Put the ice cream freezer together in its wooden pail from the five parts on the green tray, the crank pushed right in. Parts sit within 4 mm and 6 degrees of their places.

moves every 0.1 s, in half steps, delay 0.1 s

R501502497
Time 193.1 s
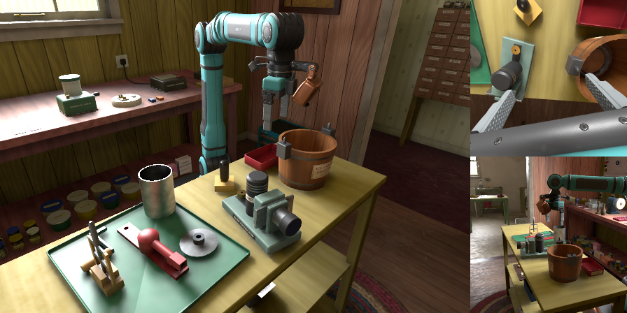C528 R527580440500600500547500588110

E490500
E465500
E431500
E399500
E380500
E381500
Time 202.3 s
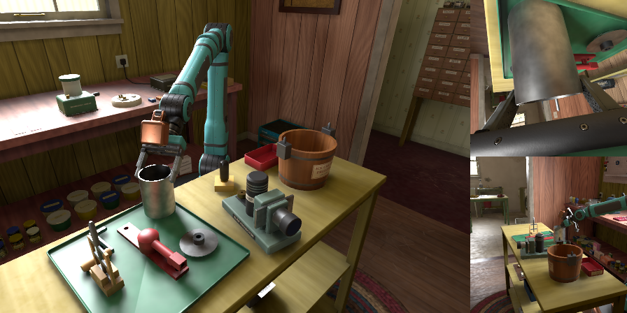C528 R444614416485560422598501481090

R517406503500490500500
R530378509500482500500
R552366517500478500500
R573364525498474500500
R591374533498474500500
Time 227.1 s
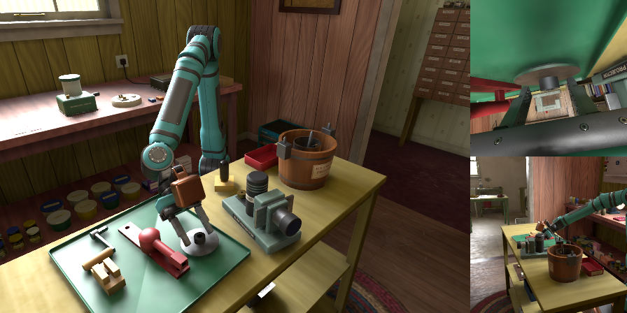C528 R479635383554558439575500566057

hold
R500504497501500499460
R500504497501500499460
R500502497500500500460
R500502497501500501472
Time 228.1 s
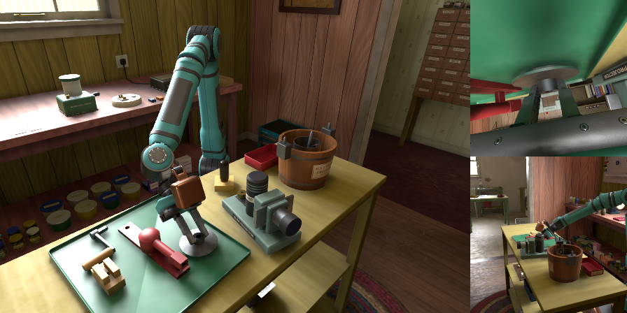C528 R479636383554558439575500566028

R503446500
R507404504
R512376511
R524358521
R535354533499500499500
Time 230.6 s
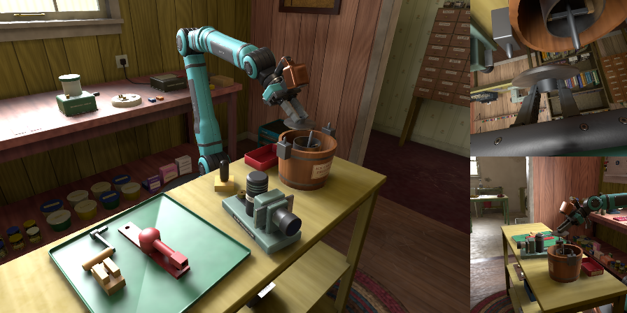C528 R549583456554558439575500566028

R551514548
R531510528
R518506513
hold
hold
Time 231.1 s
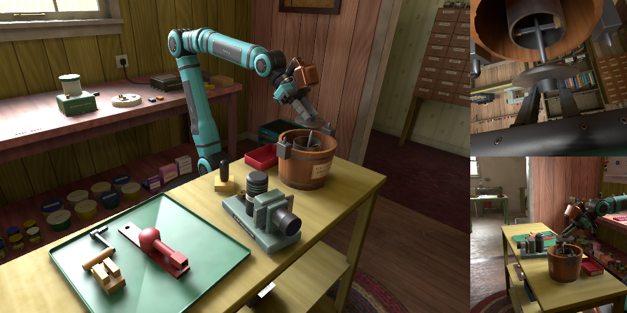C528 R559586466555558439575500567028

hold
R500502497
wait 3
R505512488
R512520481
R514526478
R512526481
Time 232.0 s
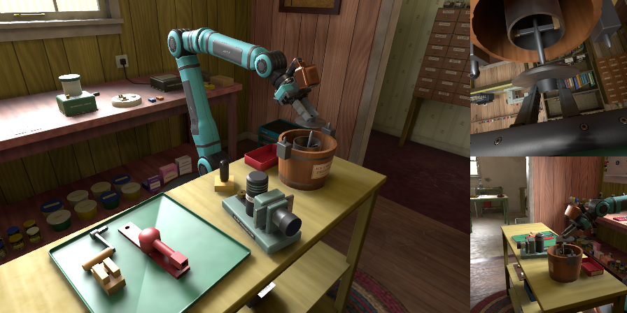C528 R560587466555558439575499567028

R506526487
R501528493
R501532496
R500532497
R500526497
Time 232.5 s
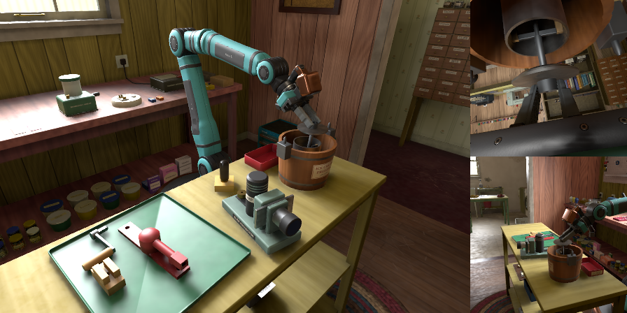C528 R561591464555558439575499567028

R500516497
hold
hold
hold
R495508503
R491516510
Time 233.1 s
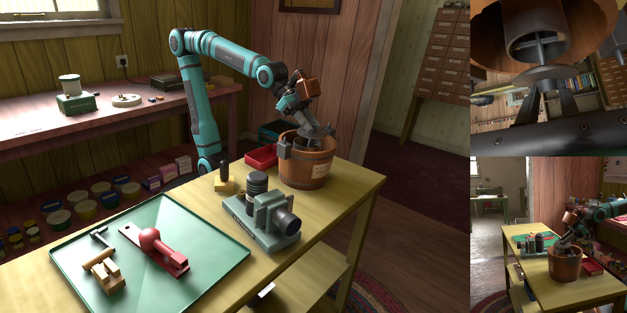C528 R561594464555558439575500567028

R488526513
R489534512
R493538505
R496540502
R499536499
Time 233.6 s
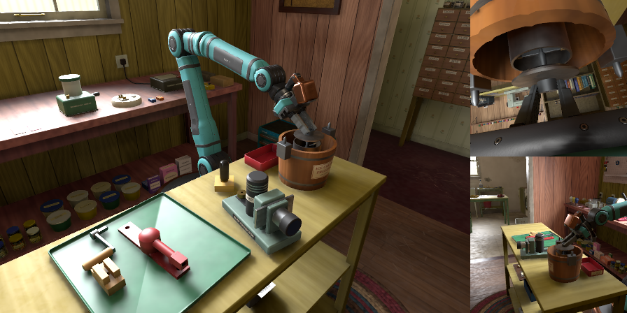C528 R559598466555558439575499567028

R500532497
R501530496
R503526494
R503524494
hold
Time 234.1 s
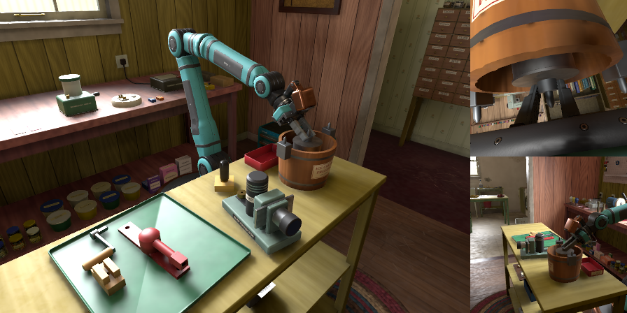C528 R559604466555558439575500567028

R503512494
R501506496
R500504497
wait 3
R500504497501500501515
hold
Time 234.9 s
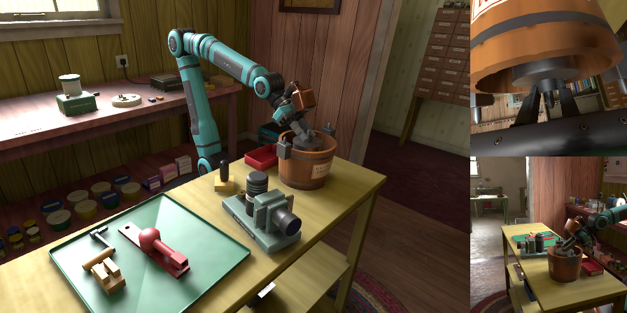C528 R559604466555557439575500567028

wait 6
R500502494
hold
hold
hold
R493478505
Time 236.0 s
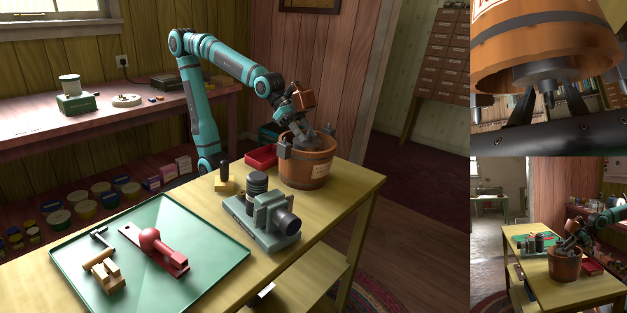C528 R559604466554558439575500567043

R482450511
R462418506500498500500
R440402492
R422416465501496501500
R408436441503496503500
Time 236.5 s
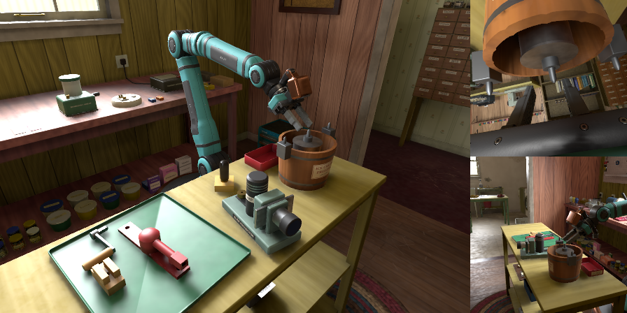C528 R554592467555558440574500567043

R400464420503496503500
R396484407503496503500
R392496396501496501500
R389506390501496501500
R387514384501496501500
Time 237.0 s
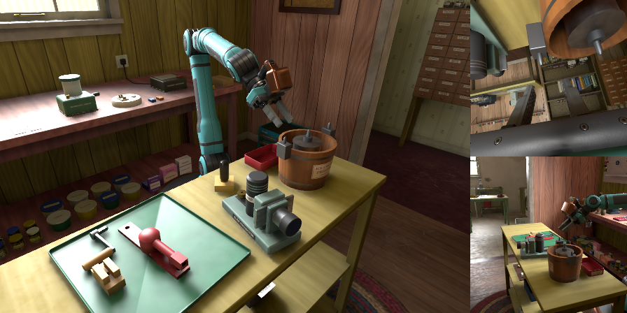C528 R535586452556560442572499569043

R386522382503496503500
R387528381501496504500
R388532380501496504500
R390536381501496504500
R390538381503496503500
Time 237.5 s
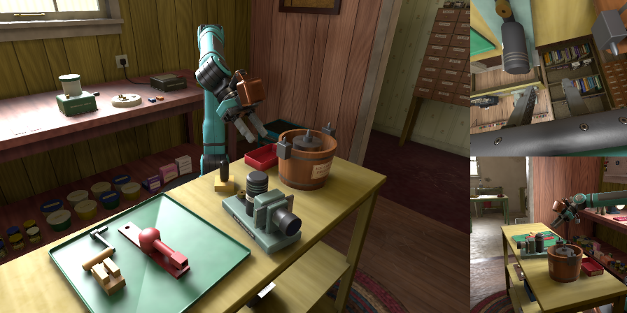C528 R514590431557561445570500572043

R390540381503496503500
R391542380503496503500
R393544381503494503500
R394546380
R395550382501496501500
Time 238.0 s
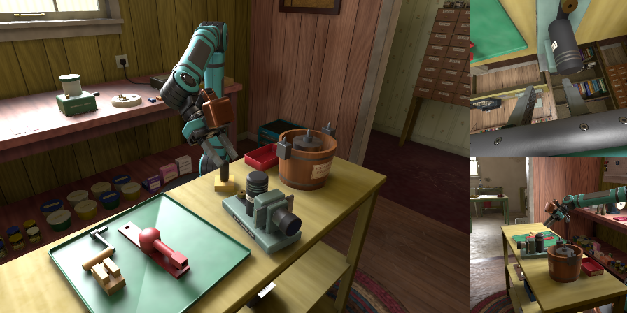C528 R493597409558563448567499574043

R394552382501496504500
R396556383501496504500
R397558383501496504500
R400564385503494503500
R402568389
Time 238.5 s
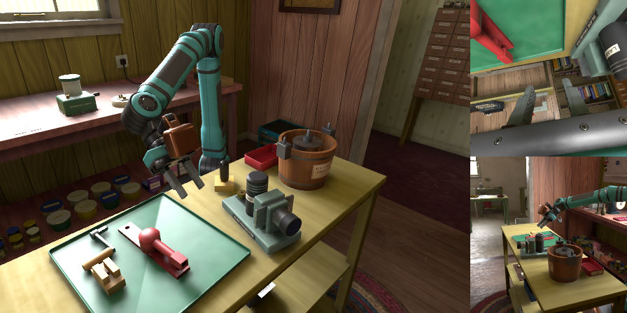C528 R474606388558565451565500576043

R415568402501496502500
R433564423501496502500
R456554446
R474540467
R487526480
